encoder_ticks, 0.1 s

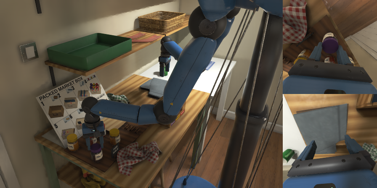R joints 32 16 92 0 -108 -32, 460 -457 177, 0 0 -100, 0 100 0, 94. L joints 14 12 82 0 -94 -64, 497 319 90, 0 0 -100, 77 64 0, 49. Torso joints 792. Base. Camera -58 943 815, 39 -78 -48, -89 -45 0
2417,2231,3094,2048,819,1679,94,2205,2182,2984,2046,977,1319,49,792,0,0,2048

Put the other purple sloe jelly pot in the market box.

2418,2230,3095,2048,818,1678,94,2204,2178,3038,2045,928,1320,39,792,0,0,2048
